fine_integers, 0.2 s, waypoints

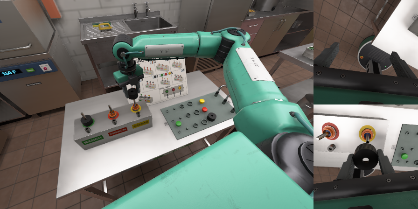R 557 -130 247, 1 0 -100, 16 -99 0, 48. L 449 393 275, 0 0 -100, 26 -97 0, 110. Base. Head -27 48. Camera 125 -34 646, 59 -30 -75, -46 -89 0
55667,-12967,24658,31307,2482,105,4764,44907,39280,27539,-31144,-4098,66,11000,0,0,0,-4741,8430

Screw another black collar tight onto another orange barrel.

57319,-7699,25973,30924,5472,87,3912,44913,39242,27556,-31146,-4097,58,11000,2,16,3,-4723,8430
